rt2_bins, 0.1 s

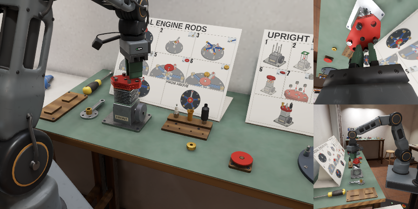R 466 182 159, 1 -1 -100, 28 96 0, 16. Base. Camera -5 -469 488, 57 66 -48, 76 -65 2

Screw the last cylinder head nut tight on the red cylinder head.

0 127 128 128 129 128 172 212 128 128 128
